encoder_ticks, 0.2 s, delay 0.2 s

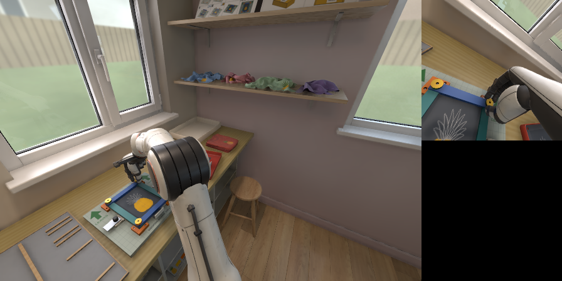R joints 9 22 92 9 36 -36, 743 -56 864, 0 1 -100, 100 9 0, 15, tips 17 48 176, 34 83 178, 8 85 178, -14 58 81, -31 58 73. Torso joints 359. Base. Camera 8 94 1452, 64 -59 -49, -68 -73 0
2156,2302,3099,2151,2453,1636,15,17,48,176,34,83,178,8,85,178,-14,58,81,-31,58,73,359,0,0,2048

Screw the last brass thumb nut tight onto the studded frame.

2099,2285,3121,1813,2431,2156,1,27,67,170,32,74,175,8,75,174,-15,60,79,-31,59,72,359,0,0,2048
